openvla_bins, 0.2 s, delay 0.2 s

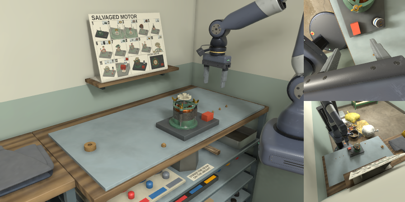R 266 -79 1075, -2 93 36, -66 -28 70, 75. Base. Camera 514, 0 -94 -35

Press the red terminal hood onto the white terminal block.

130 122 126 127 128 129 185 128 128 128
